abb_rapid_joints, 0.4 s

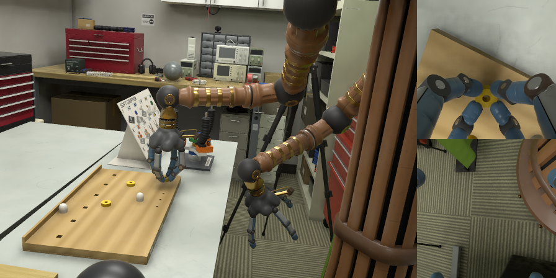R joints 5 36 -106 80 35 -104 -6, 361 17 620, 5 -52 -85, -13 84 -52, 195, tips 0 -110 179, 109 0 179, 0 109 179, -109 0 179. L joints -45 56 108 110 -52 -87 -34, 534 386 801, 0 0 -100, -79 -61 0, 22, tips 0 20 178, 21 1 178, 0 -21 178, -21 0 178. Torso joints 411. Base. Camera -601 907 1311, 82 -50 -28, -50 -86 7
T_ROB_R: MoveAbsJ [4.6,35.9,-106.0,79.7,34.6,-103.6,-5.9], vmax, fine, tool0;
T_ROB_R: g_MoveTo 195.4;
T_ROB_R: Set_thumb [0.0,-109.6,178.9];
T_ROB_R: Set_index [109.4,0.0,179.0];
T_ROB_R: Set_middle [0.0,109.4,179.0];
T_ROB_R: Set_ring [-109.4,0.0,179.0];
T_ROB_L: MoveAbsJ [-45.5,56.4,107.7,110.1,-52.3,-87.3,-33.5], vmax, fine, tool0;
T_ROB_L: g_MoveTo 22.2;
T_ROB_L: Set_thumb [0.0,20.5,177.6];
T_ROB_L: Set_index [20.8,0.5,177.7];
T_ROB_L: Set_middle [0.3,-21.3,178.0];
T_ROB_L: Set_ring [-21.1,-0.1,177.9];
Set_torso [411.1];
Set_base [0.0,0.0,0.0];

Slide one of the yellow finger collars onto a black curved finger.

T_ROB_R: MoveAbsJ [4.5,35.9,-106.0,79.5,34.6,-103.5,-6.0], vmax, fine, tool0;
T_ROB_L: MoveAbsJ [-47.5,60.2,104.0,113.6,-57.1,-90.4,-32.3], vmax, fine, tool0;
T_ROB_L: g_MoveTo 7.3;
T_ROB_L: Set_thumb [0.0,10.7,172.6];
T_ROB_L: Set_index [5.5,0.1,169.7];
T_ROB_L: Set_middle [-0.5,-6.3,170.4];
T_ROB_L: Set_ring [-5.6,-0.3,169.7];
Set_torso [412.1];
